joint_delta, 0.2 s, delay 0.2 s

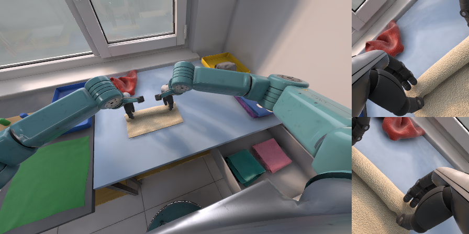R joints 78 36 -73 105 43 -79 64, 575 -125 759, -11 5 -99, 99 6 -11, 25, tips 15 27 124, 21 66 126, 4 67 125. L joints 81 21 -76 95 40 -82 69, 584 40 760, -11 -4 -99, -99 6 11, 25, tips 15 -27 124, 21 -67 125, 4 -67 125. Torso joints 163. Base. Head -20 54. Camera 203 -25 1203, 55 -20 -81, -34 -94 0

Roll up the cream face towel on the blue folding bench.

R542415516287639477367500t500500500i500500500 L531422534274635506354501t500500500m500500500
